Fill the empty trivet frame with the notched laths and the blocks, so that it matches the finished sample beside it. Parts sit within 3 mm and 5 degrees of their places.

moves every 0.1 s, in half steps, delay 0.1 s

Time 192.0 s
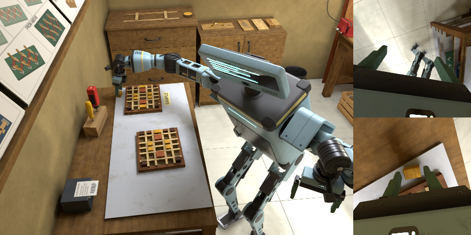C539 R405754631483598504519500598052e490701620 L604705388500600501411500545110e672686393

hold
R500502500500498500479
hold
R500500500
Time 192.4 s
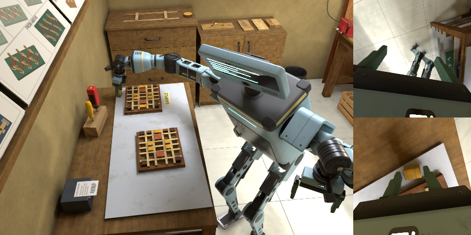C539 R405754631483598504519500598051e490701620 L604705388500600501411500545110e672686393

hold
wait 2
R500484500500502500490
R500464498500500500500
R506440487500496500500
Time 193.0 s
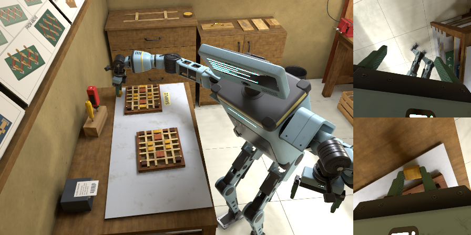C539 R404753631483598504519500598038e490701620 L604705388500600501411500545110e672686393

R513428470500490500500
R527444441500478500500
R541472413500468498500
R547492400500464498500
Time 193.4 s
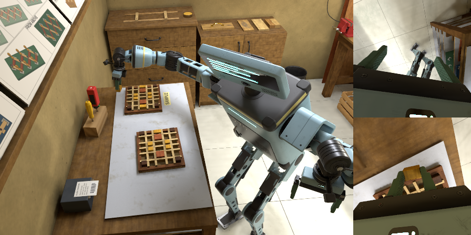C539 R408740624482598502510499599038e493698623 L604705388500600501411500545110e672686393

R548500396498462498500
R550502394498462498500
R550502394498462500500
R550502394498462500500
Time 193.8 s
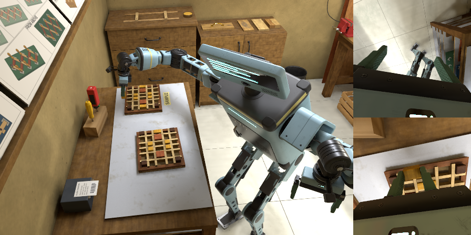C539 R418739602482598498483498598038e499697628 L604705388500600501411500545110e672686393

R550502396498462498500
R548502394498462498500
R548502394498462498500
R550502396498462500500
